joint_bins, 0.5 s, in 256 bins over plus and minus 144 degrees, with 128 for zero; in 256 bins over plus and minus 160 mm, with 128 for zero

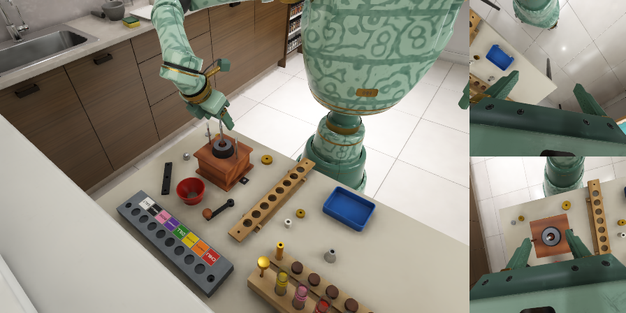R joints 67 80 -75 103 144 -117 94, 315 -410 197, -38 24 -90, 53 85 0, 68. L joints 102 48 -90 126 135 -113 115, 362 181 308, 0 1 -100, 0 100 1, 110. Torso joints 409. Base. Camera 917 -272 654, -71 -12 -70, -13 99 -4

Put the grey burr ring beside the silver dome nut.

127 127 128 127 126 130 127 157 128 128 128 128 128 128 128 255 128 128 128 128
